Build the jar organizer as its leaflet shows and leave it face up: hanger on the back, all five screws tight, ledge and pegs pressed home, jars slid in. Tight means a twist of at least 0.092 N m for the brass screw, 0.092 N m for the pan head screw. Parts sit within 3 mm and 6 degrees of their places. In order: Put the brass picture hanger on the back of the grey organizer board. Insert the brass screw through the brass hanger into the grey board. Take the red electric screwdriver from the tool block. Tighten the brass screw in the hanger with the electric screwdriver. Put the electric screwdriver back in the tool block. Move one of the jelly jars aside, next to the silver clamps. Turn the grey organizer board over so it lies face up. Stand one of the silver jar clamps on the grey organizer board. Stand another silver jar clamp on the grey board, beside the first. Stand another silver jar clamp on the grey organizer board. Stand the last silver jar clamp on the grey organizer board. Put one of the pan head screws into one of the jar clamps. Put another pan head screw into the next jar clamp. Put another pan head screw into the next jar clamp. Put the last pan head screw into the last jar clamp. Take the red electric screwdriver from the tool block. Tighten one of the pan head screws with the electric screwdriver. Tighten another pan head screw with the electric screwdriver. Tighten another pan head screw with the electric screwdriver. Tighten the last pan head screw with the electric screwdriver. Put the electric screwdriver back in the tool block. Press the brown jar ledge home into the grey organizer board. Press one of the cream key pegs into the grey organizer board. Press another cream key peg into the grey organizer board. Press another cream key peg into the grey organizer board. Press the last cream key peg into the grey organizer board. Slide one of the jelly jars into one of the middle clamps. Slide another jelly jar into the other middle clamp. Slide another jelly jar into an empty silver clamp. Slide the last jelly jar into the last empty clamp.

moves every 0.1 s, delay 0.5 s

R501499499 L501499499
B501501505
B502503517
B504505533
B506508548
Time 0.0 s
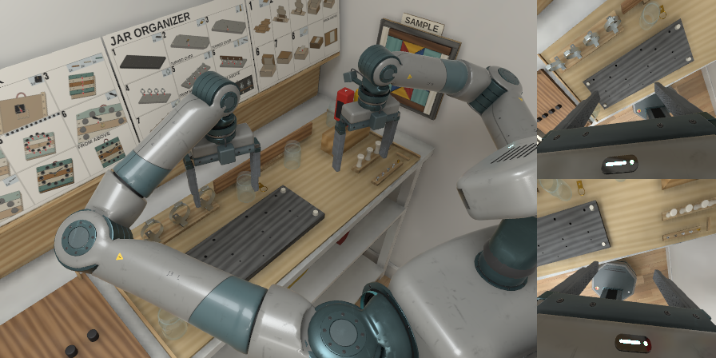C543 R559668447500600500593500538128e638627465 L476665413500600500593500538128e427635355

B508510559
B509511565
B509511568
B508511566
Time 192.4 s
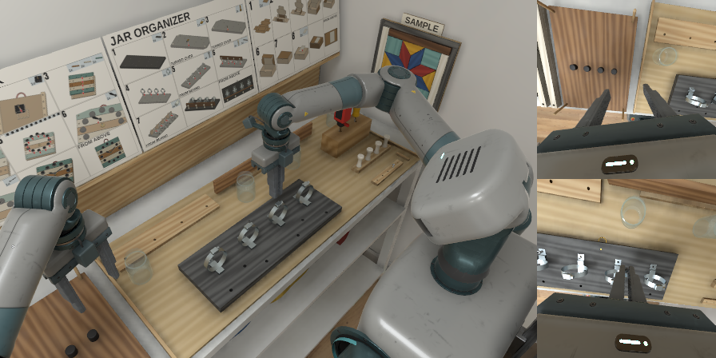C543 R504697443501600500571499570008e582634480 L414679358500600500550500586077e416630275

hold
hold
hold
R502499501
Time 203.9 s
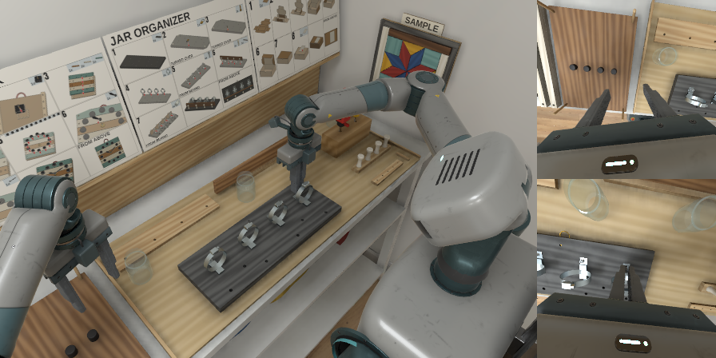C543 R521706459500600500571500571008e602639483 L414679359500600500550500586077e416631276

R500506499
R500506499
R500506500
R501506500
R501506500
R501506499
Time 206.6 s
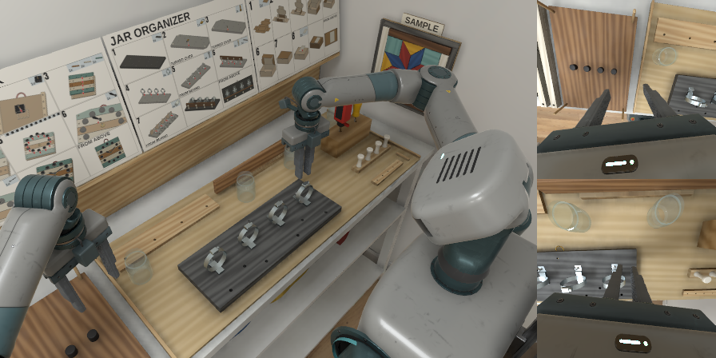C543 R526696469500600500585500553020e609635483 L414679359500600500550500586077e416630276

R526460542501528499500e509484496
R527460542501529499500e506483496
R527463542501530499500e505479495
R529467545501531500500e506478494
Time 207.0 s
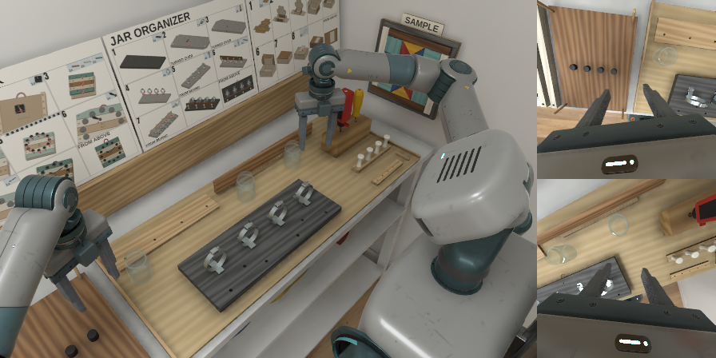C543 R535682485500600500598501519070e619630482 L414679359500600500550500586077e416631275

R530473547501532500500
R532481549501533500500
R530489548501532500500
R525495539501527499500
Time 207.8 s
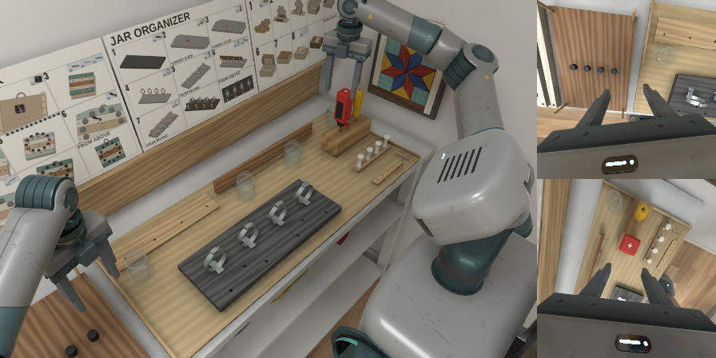C543 R555658518499600499584500445070e626619478 L414679359500600500550500586077e416631275

R501499499501500500500
hold
R500502499
R499512499
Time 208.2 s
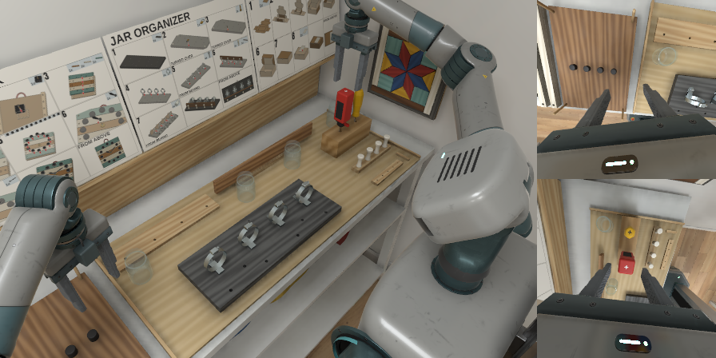C543 R561658528500600499569499428070e625618478 L414679359500600500550500586077e416631276

R499523498
R500535498
R500542499
R501547499e509518501
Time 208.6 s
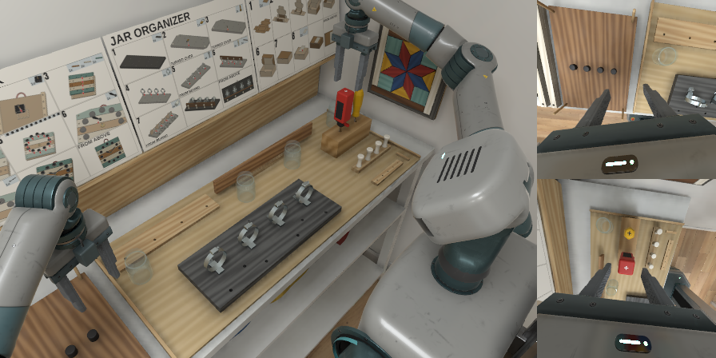C543 R561658528500600500569500428070e625618478 L414679359500600500550500586077e416631276

R500546499
R500538499
R500528499
R501514499
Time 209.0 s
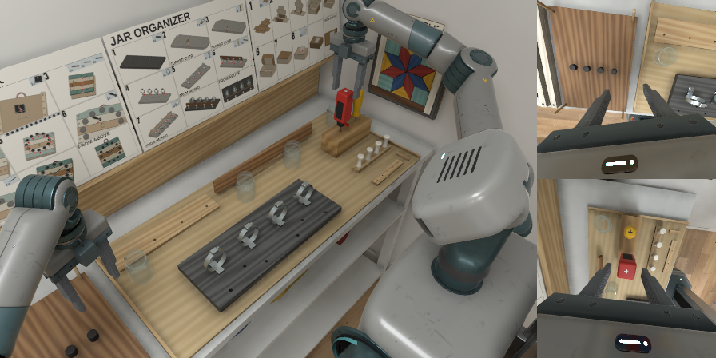C543 R561667527500600500569500428070e627622479 L414679359500600500550500586077e416631276

hold
R500499499501499501500
hold
hold
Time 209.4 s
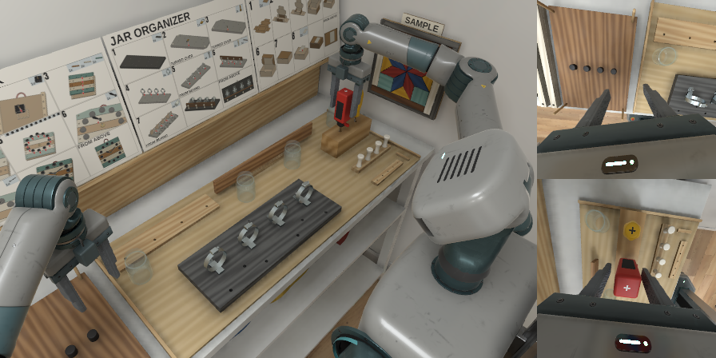C543 R561683528500600500569500428070e630628479 L414679359500600500550500586077e416631276

R501499499500500500460
R501499499500500500460
R501499498500500500460
R500499499500500500490
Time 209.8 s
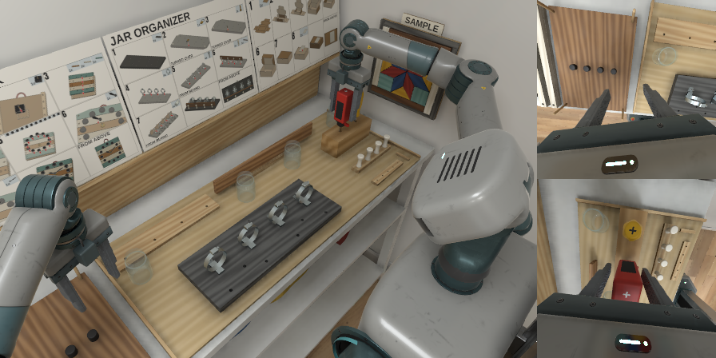C543 R561686528500600501570501428070e631630480 L414679359500600500550500586077e416631276

R500499499500500500490
R500499499500500500490
hold
hold
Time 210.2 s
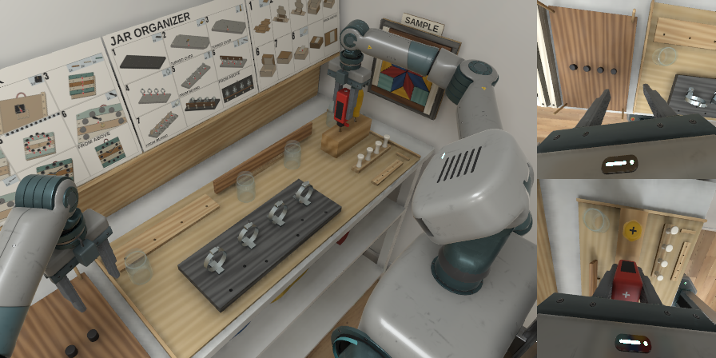C543 R561686528500600501570501428042e631630479 L414679359500600500550500586077e416631276

hold
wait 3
R500499498
hold
hold
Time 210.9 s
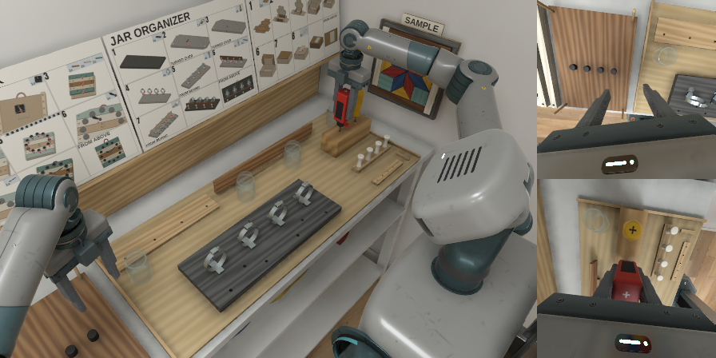C543 R561686528500600501570501428042e631630480 L414679359500600500550500586077e416631276

R500486498
R500472498
R500456498
R499448496
R494450488
R487460477
R478477462e492486499
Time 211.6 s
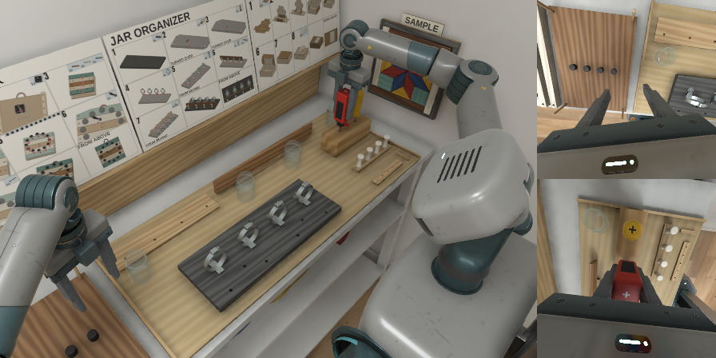C543 R561685527500600501570500428042e631629479 L414679359500600500550500586077e416631276

R472491451
R468500444
R467503443
R466504443
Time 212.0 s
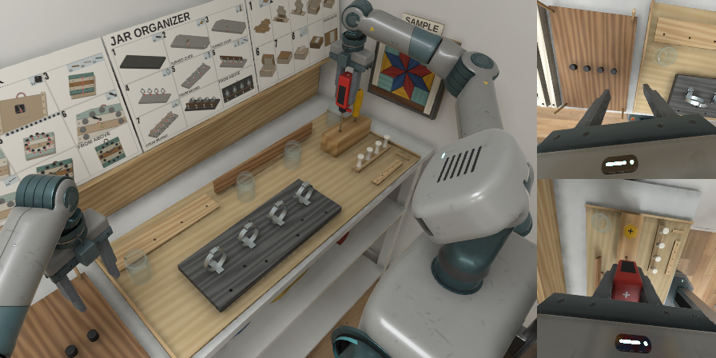C543 R560669526500600501570501428042e628623479 L414679359500600500550500586077e416631275

R466504442499499500500
R466504442e476493502
R467504442e473492502
R467504442e470491501
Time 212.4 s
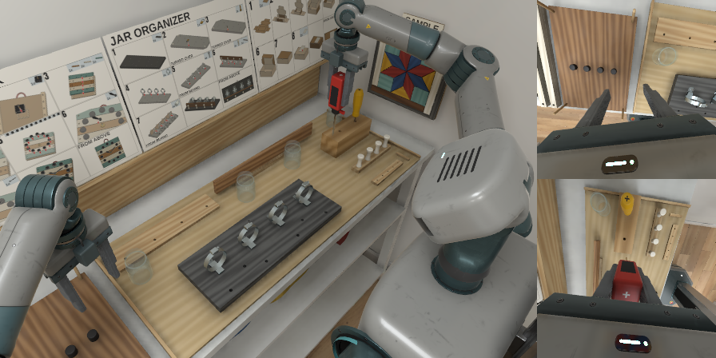C543 R551664511500600501570501428042e627620479 L414679359500600500550500586077e416630275

R467504442e466492501
R466504443e463492500
R468506447e462492499
R477512461
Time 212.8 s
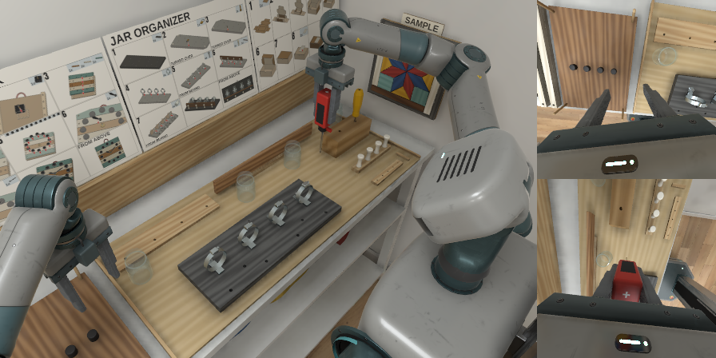C543 R539666490500600501570501429042e621619479 L414679359500600500550500586077e416630276

R487517477
R496514490
hold
hold
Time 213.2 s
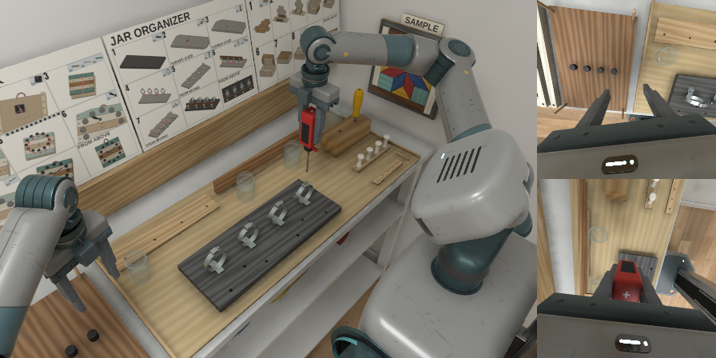C543 R527668470501600501570501429042e610615479 L414679359500600500550500586077e416630276

hold
hold
R501503499
R501508499
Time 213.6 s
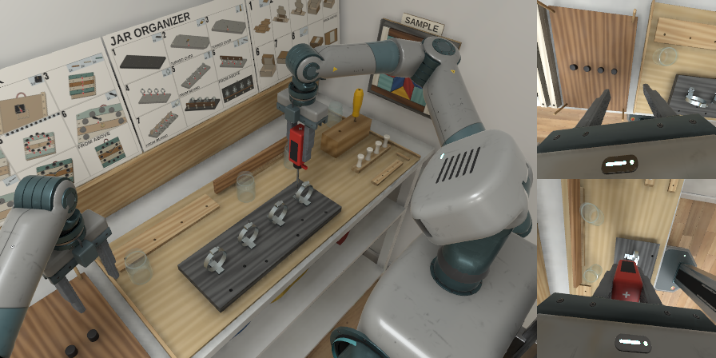C543 R521673459501600501570500429042e602615479 L414679359500600500550500586077e416630275

R501509499
R501507500
R501505500
R501504500
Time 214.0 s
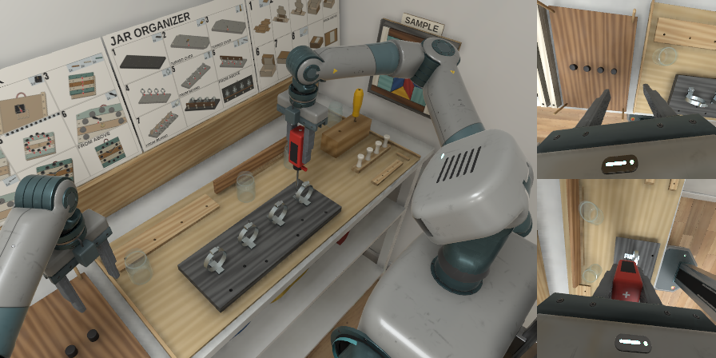C543 R521674459500600501570500429042e603616479 L414679359500600500550500586077e416630275

R500504499
hold
R500505500
hold
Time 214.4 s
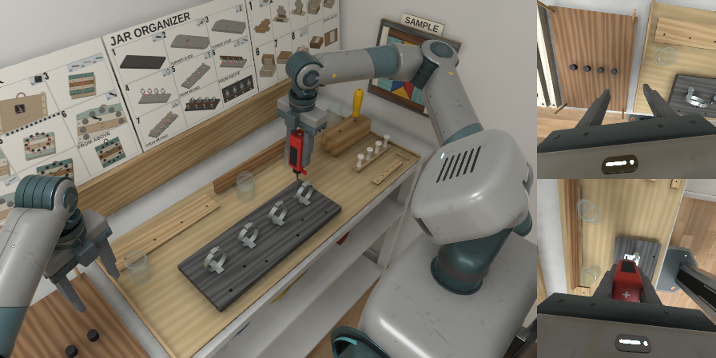C543 R521677459501600501570500429042e602617480 L414679359500600500550500586077e416630275

R501505500
hold
hold
R501505500
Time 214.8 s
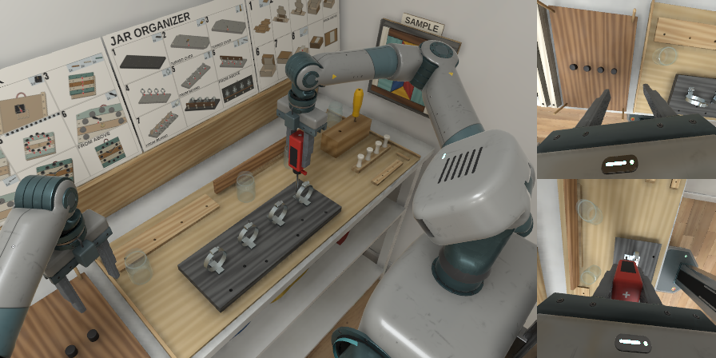C543 R521677459501600501570500429042e602618480 L414679358500600500550500586077e416630276

hold
hold
hold
R501504499
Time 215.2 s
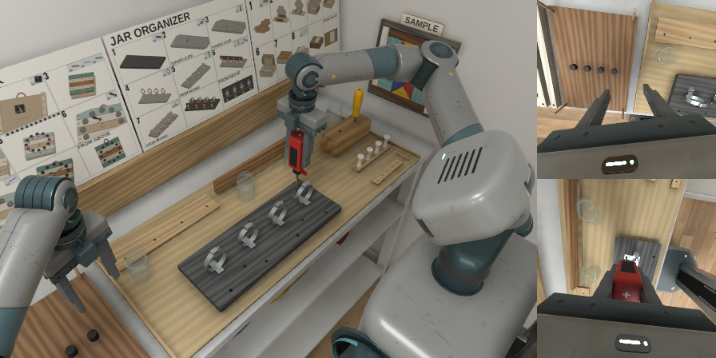C543 R521678459501600501570500429042e602618480 L414679358500600500550500586077e416631276

R501504499
hold
R501504500
hold
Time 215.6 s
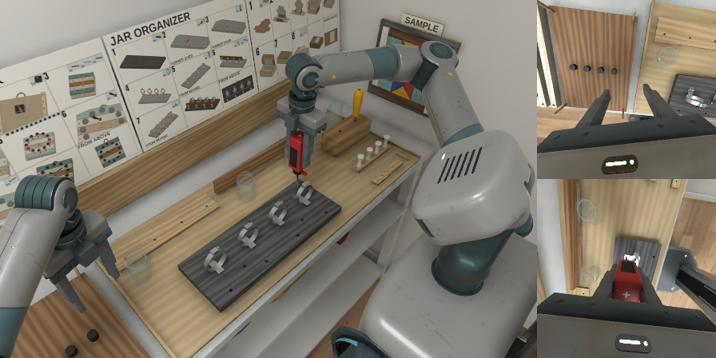C543 R521678459501600501570500429042e602618480 L414679358500600500550500586077e416631276

R500504500
hold
R501504499
R501504499
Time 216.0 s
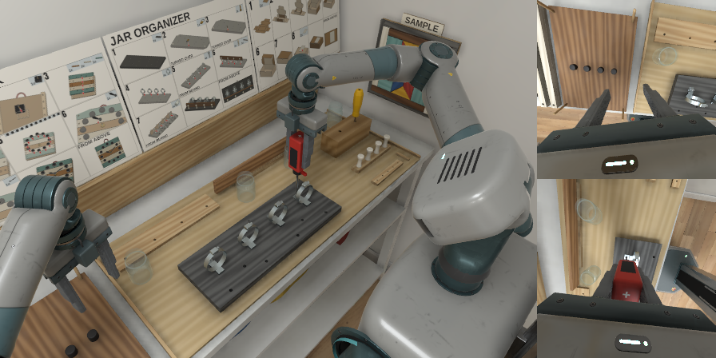C543 R521678459501600501570500429042e602618480 L414679359500600500550500586077e416630276

hold
R501504500
hold
hold
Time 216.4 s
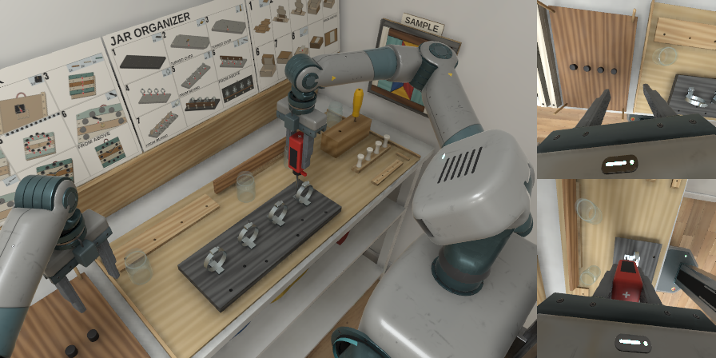C543 R520679459501600501570500429042e602618480 L414679358500600500550500586077e416630276

R501504500
hold
hold
R501504499
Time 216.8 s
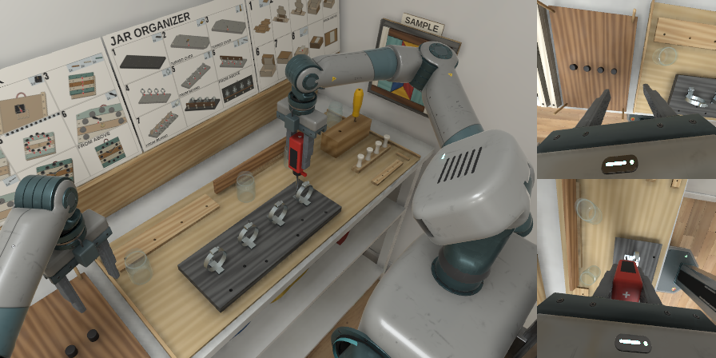C543 R521679459501600501570500429042e602618480 L414679358500600500550500586077e416630276

hold
hold
R500504500
hold
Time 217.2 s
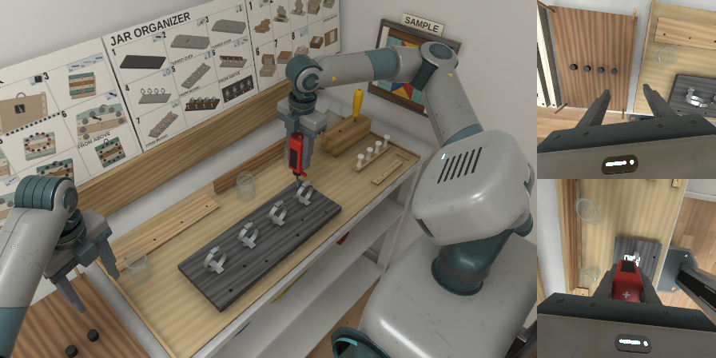C543 R521679459501600501570500429042e602619480 L414679358500600500550500586077e416630276

hold
R501504500
hold
hold
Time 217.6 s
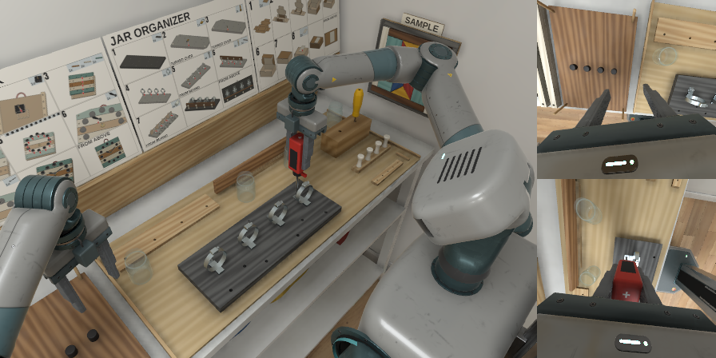C543 R521680459501600501570500429042e602619480 L414679359500600500550500586077e416631276

hold
R501505499
hold
hold
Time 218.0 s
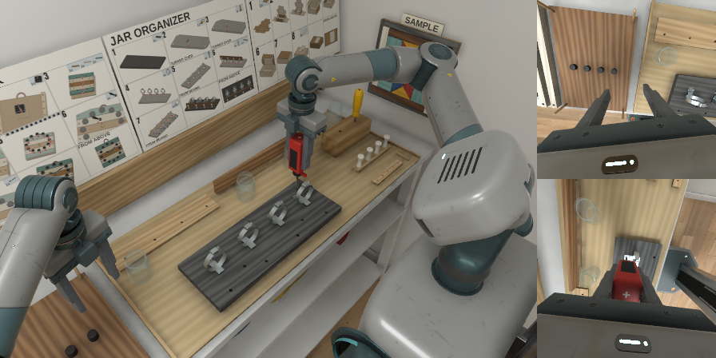C543 R521680459501600501571500429042e602619480 L414679358500600500550500586077e416630276

hold
R501506500
hold
hold
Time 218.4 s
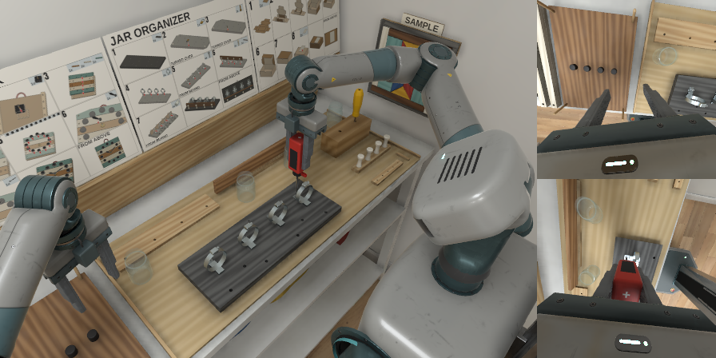C543 R521680459501600501572500430042e602619480 L414679358500600500550500586077e416630276

hold
R501502500499499500500
R501498500499497500500
R501497500
R501496499
R501490499
R500483498
R496479494
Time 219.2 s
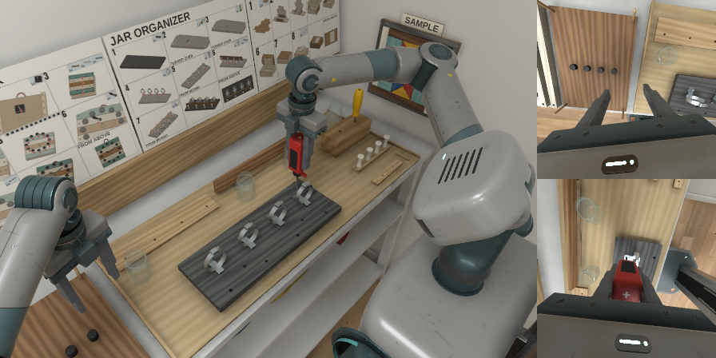C543 R521680459501600501572500430042e602619480 L414679358500600500550500586077e416631276

R490481489
R480488479501501500500e473488495
R471496470501502500500e463490494
R465501464500502500500e456491492
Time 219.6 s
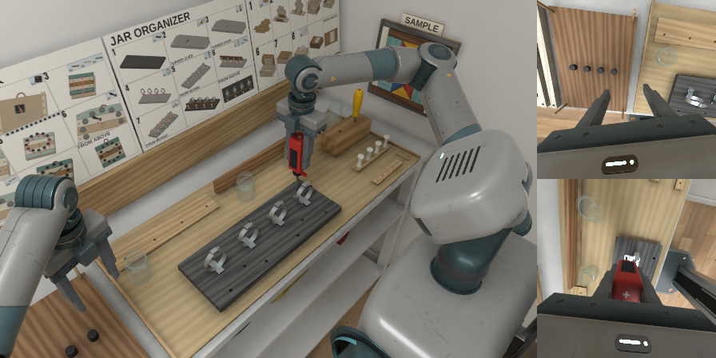C543 R520679459501600500573500432042e602619480 L414679359500600500550500586077e416630275

R464502463500502501500
R469501469500502501500
R477500476
R488499486
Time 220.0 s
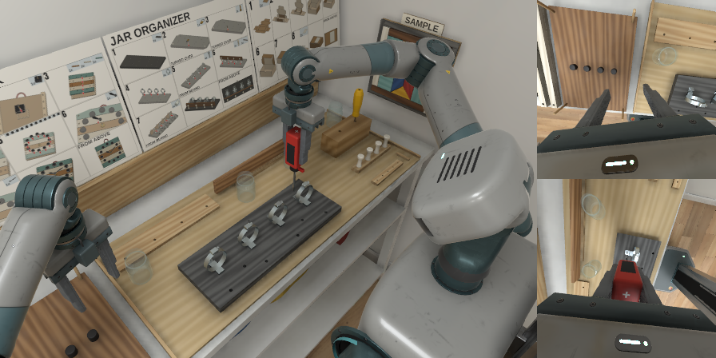C543 R517673456501600500573500432042e598615479 L414679359500600500550500586077e416630275

hold
hold
hold
hold
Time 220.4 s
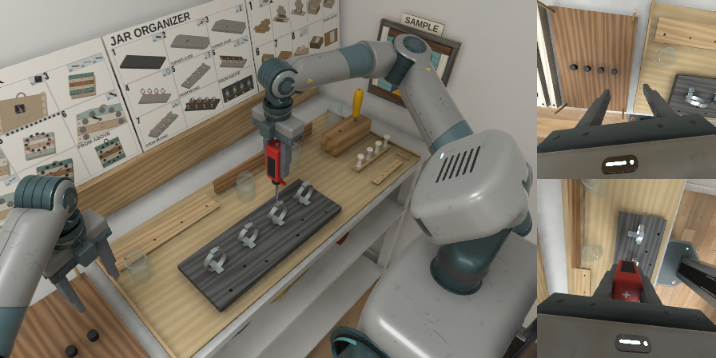C543 R506674444501600501571500430042e582612475 L414679359500600500550500586077e416630275

hold
hold
R502499500
hold
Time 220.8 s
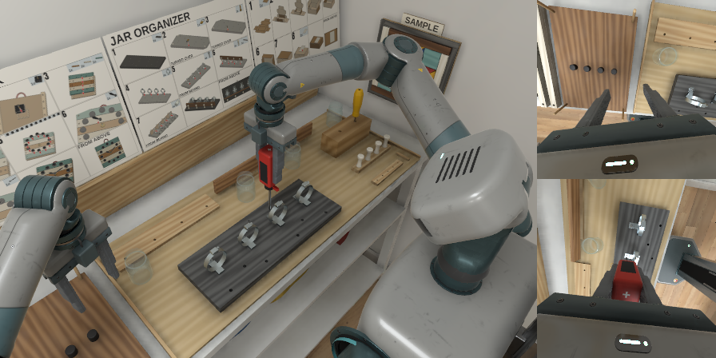C543 R501674439501600501571500429042e578611474 L414679358500600500550500586077e416630275

hold
R502498500
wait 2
R501503500
R501507500
R502509500
R502506500
R502504500
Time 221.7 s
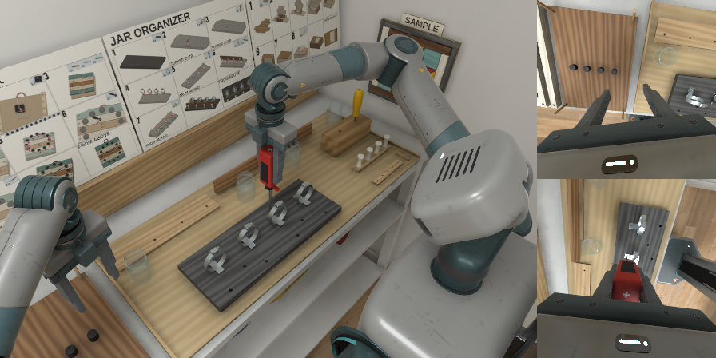C543 R501674440500600501571500429042e578612474 L414679359500600500550500586077e416630275

R501504500
R501504500
R501505501
hold
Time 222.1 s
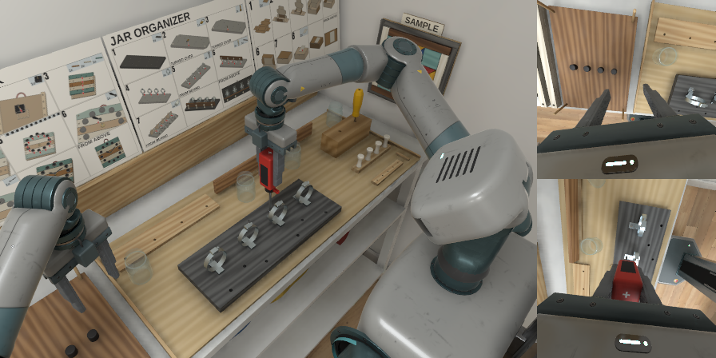C543 R501677440501600501571500429042e578613475 L414679359500600500550500586077e416630275

hold
hold
R502505500
R502505500
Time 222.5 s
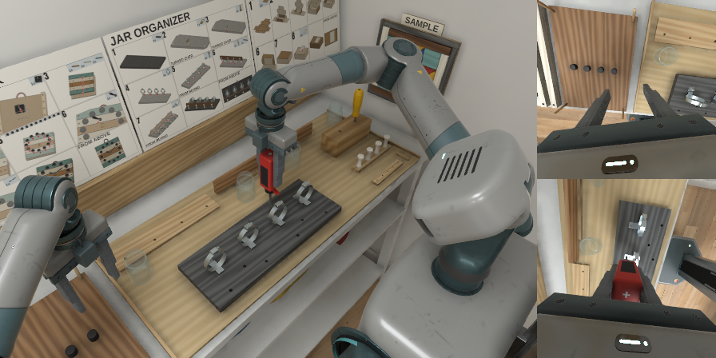C543 R501677440500600501571500429042e578614475 L414679358500600500550500586077e416630275

hold
hold
R502505501
hold
